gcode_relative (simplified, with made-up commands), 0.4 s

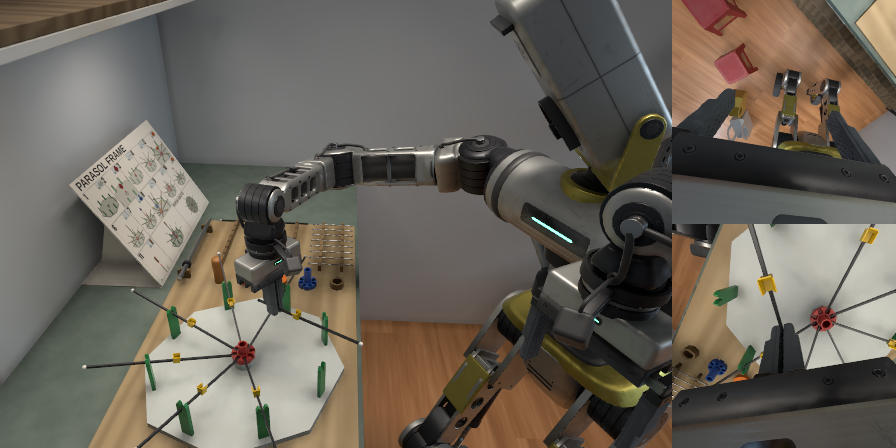R 462 -240 141, -5 6 -100, 91 40 -2, 2. L 282 199 322, 0 0 -100, 0 -100 0, 110. Base. Camera 650 372 701, -38 -77 -52, -90 43 3

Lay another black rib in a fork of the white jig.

T1 G91 G1 X20.9 Y41.9 Z-40.5 A1.7 B-0.1 C15.0 S0.3
